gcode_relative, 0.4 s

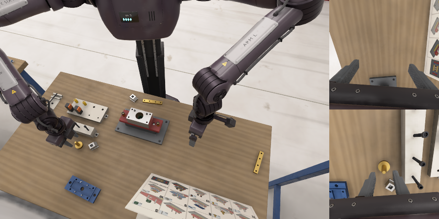R 437 -335 76, 0 0 -100, -94 34 0, 36. L 458 201 172, 0 0 -100, 86 -51 0, 108. Base. Camera 745 81 857, -49 -1 -87, 3 100 -3

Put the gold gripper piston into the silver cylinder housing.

T1 G91 G1 X0.0 Y1.2 Z-15.8
T2 G91 G1 X-0.5 Y0.1 Z-0.6
